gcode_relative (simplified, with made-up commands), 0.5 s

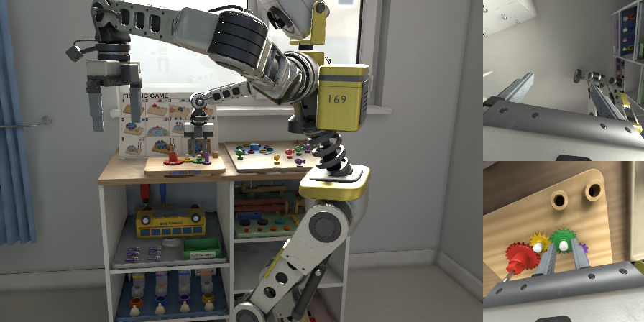R 514 -276 812, 1 0 -100, -92 -40 -1, 30. L 309 466 1061, 0 0 -100, 0 -100 0, 110. Base. Camera -246 1175 1197, 36 -90 -24, -93 -37 1

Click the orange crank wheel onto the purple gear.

T1 G91 G1 X-4.3 Y-5.2 Z14.3 A0.0 B0.0 C-0.7 S29.7
